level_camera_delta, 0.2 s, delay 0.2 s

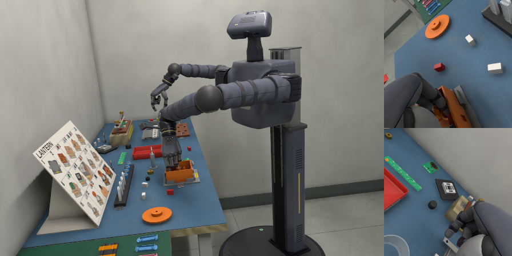R -207 363 1809, 0 100 0, -97 0 -25, 20, tips 15 23 124, 15 72 125, 6 44 74, -10 40 66, -21 39 59. L -136 512 1278, 0 100 8, -10 -8 99, 4, tips 15 -33 124, 16 -59 126, 7 -45 63, -10 -42 56, -22 -42 51. Base. Camera 555, -2 26 97, 100 9 0

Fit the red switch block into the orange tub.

R500500500500500500499t500500500i500499500m500500500r500500500l500500500 L500506503491500497496t502486495i502513495m500500500r500500500l500500500 B500500500
